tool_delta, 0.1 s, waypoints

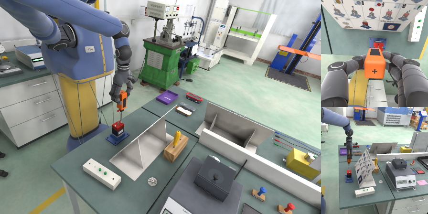R -138 531 807, -1 100 1, -56 0 -83, 35, tips 0 -29 176, 15 29 178, -15 29 177. Base. Camera 826, 9 57 82, 99 -15 0

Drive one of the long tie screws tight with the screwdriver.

R500501503500499501485t500527490i500476492m500478492 B500500500
